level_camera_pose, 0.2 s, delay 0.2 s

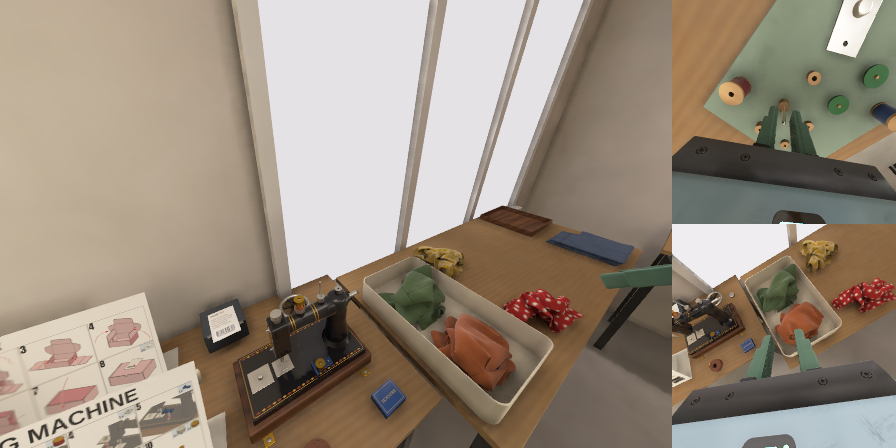R 415 215 252, -16 73 66, 97 1 23, 30. L -828 605 -146, 0 100 0, 89 0 -45, 18. Base. Camera 1464, 0 45 89, 100 0 0
R604554313484573566597501523030 L293651214500600500589500455018 B500500500

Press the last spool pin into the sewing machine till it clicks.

L293652214500600500589500455000
